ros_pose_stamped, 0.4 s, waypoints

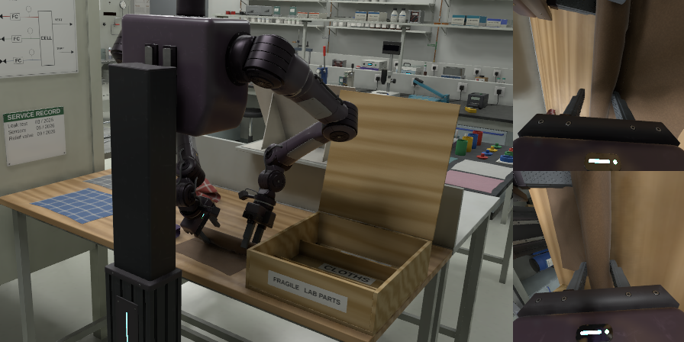R 250 -67 878, -50 0 -86, 86 0 -50, 42. L 240 72 887, 66 0 -75, -75 0 -66, 51. Base. Camera -982 -932 1544, 79 55 -28, 58 -81 4
right_pose: {position: {x: 0.2501, y: -0.0672, z: 0.8781}, orientation: {x: -0.683, y: -0.683, z: 0.185, w: 0.183}}
right_gripper: {position: 0.0417}
left_pose: {position: {x: 0.2397, y: 0.0723, z: 0.8875}, orientation: {x: -0.662, y: 0.662, z: -0.248, w: 0.249}}
left_gripper: {position: 0.0508}
base: {forward: 0.0000, left: 0.0000, turn_left: 0.000}

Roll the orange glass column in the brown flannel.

right_pose: {position: {x: 0.2492, y: -0.0666, z: 0.8790}, orientation: {x: -0.685, y: -0.685, z: 0.174, w: 0.174}}
right_gripper: {position: 0.0392}
left_pose: {position: {x: 0.2313, y: 0.0727, z: 0.8974}, orientation: {x: -0.669, y: 0.667, z: -0.234, w: 0.230}}
left_gripper: {position: 0.0718}
base: {forward: -0.0001, left: 0.0002, turn_left: 0.000}
